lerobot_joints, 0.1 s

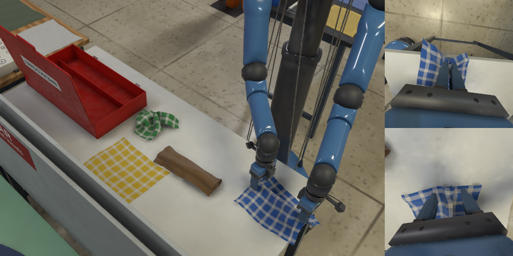R joints -23 18 67 0 -85 -38, 504 -37 30, -1 1 -100, -87 49 1, 57. L joints -7 36 48 1 -80 -111, 641 143 80, 6 -3 -100, 89 -46 7, 10. Torso joints 826. Base. Camera 1490 -24 1305, -66 -20 -72, -31 95 3
{"right_j1.pos": -22.6, "right_j2.pos": 18.0, "right_j3.pos": 67.1, "right_j4.pos": 0.5, "right_j5.pos": -85.2, "right_j6.pos": -38.0, "right_grip.pos": 60, "left_j1.pos": -6.9, "left_j2.pos": 35.5, "left_j3.pos": 47.8, "left_j4.pos": 1.3, "left_j5.pos": -79.8, "left_j6.pos": -110.7, "left_grip.pos": 11, "t1.pos": 826.4, "forward.pos": 0.0, "left.pos": 0.0, "turn_left.pos": 0.0}

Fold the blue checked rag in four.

{"right_j1.pos": -22.8, "right_j2.pos": 18.4, "right_j3.pos": 64.2, "right_j4.pos": 0.5, "right_j5.pos": -82.6, "right_j6.pos": -37.8, "right_grip.pos": 45, "left_j1.pos": -6.9, "left_j2.pos": 35.5, "left_j3.pos": 47.9, "left_j4.pos": 1.3, "left_j5.pos": -79.9, "left_j6.pos": -110.8, "left_grip.pos": 6, "t1.pos": 826.4, "forward.pos": -0.1, "left.pos": 0.0, "turn_left.pos": 0.0}
